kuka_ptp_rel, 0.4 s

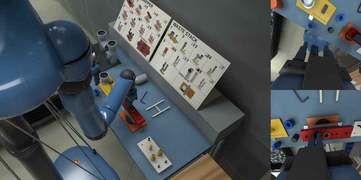R joints -23 1 94 0 -95 28, 413 -72 105, -1 0 -100, -8 -100 1, 8. L joints -18 -12 124 0 -113 28, 337 132 201, 0 0 -100, 18 -98 0, 57. Torso joints 795. Base. Camera -120 -689 1204, 44 47 -77, 72 -69 0

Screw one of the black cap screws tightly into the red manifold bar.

R: PTP_REL {A1 -0.09, A2 -0.04, A3 0.02, A4 0.04, A5 0.15, A6 51.61}
R: GRIP(0.0)
